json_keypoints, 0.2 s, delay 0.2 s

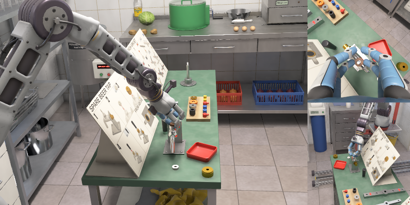R 789 -471 130, 43 -37 -82, -68 -74 -2, 7, tips 18 -11 147, 18 13 147, -18 19 147, -18 -18 147. Camera -429 -574 754, 90 13 -41, 11 -99 -7
{"arm": {"points": [738.2, -426.7, 229.1, 798.7, -461.2, 130.4, 780.2, -481.4, 129.9], "thumb": [18.4, -10.8, 146.7], "index": [18.4, 12.5, 146.7], "middle": [-18.4, 19.2, 146.9], "ring": [-18.4, -17.9, 147.1]}}

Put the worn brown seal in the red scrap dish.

{"arm": {"points": [738.2, -426.7, 233.0, 796.2, -463.9, 134.3, 782.7, -478.6, 133.9], "thumb": [18.4, 1.4, 140.9], "index": [18.4, -5.4, 137.9], "middle": [-18.4, -3.9, 137.7], "ring": [-18.4, 5.0, 137.7]}}
